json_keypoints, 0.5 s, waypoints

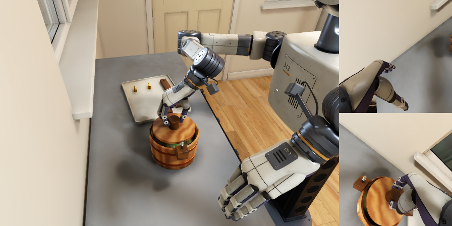R 525 -23 161, 1 0 -100, 100 -1 1, 30, tips 15 25 124, 24 70 126, 6 70 125, -10 43 56, -22 41 51. L 461 360 283, 0 0 -100, -100 0 0, 96, tips 15 12 123, 21 -106 124, 4 -106 125, -13 -107 122, -28 -104 102. Camera 670 584 694, -16 -76 -63, -98 21 0
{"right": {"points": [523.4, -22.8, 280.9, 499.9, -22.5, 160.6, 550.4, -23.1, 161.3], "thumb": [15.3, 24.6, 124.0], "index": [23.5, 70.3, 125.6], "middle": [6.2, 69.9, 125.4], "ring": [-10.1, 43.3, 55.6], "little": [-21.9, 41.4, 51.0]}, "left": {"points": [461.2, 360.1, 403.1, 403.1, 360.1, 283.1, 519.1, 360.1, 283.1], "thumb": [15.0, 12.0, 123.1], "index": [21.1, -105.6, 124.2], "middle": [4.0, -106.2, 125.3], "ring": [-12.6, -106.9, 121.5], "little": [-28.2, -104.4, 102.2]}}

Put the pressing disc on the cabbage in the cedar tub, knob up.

{"right": {"points": [521.0, -23.0, 245.8, 506.5, -23.3, 125.3, 543.0, -23.7, 126.5], "thumb": [16.3, 41.2, 120.0], "index": [22.5, 62.2, 124.0], "middle": [6.1, 61.8, 123.0], "ring": [-10.2, 43.6, 55.3], "little": [-21.3, 40.7, 51.4]}, "left": {"points": [461.1, 359.9, 403.2, 403.1, 359.8, 283.2, 519.1, 359.9, 283.2]}}
